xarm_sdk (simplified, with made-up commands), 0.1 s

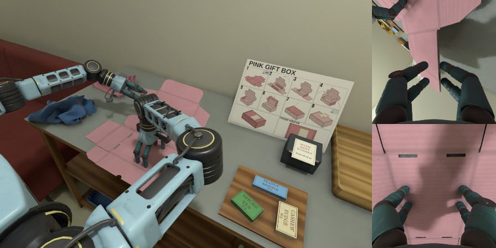R 497 -33 16, 0 0 -100, -100 3 0, 92, tips 19 -54 131, 19 55 131, -19 54 131, -19 -54 131. L 673 136 126, 37 -82 -45, 56 58 -59, 20, tips 19 18 131, 19 -19 131, -19 -17 131, -19 22 131. Base. Camera 63 -389 614, 70 34 -63, 48 -88 5
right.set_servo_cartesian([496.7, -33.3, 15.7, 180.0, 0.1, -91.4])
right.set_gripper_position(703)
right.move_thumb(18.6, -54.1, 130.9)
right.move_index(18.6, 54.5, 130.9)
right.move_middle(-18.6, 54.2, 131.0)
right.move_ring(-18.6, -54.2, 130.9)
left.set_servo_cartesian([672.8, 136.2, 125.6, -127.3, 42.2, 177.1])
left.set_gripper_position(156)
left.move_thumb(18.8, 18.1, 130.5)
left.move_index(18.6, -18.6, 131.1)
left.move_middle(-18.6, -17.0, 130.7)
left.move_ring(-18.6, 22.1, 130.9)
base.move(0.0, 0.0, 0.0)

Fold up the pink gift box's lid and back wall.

right.set_servo_cartesian([496.8, -35.4, 20.0, 180.2, -0.1, -91.7])
right.set_gripper_position(659)
right.move_thumb(19.3, -54.1, 131.1)
right.move_index(18.6, 48.7, 131.9)
right.move_middle(-18.6, 56.8, 130.8)
right.move_ring(-18.6, -51.9, 131.3)
left.set_servo_cartesian([692.1, 135.7, 109.4, -124.4, 36.5, 182.4])
left.set_gripper_position(147)
left.move_thumb(18.8, 18.1, 130.4)
left.move_index(18.6, -16.6, 131.1)
left.move_middle(-18.6, -16.0, 130.7)
left.move_ring(-18.6, 22.1, 129.9)
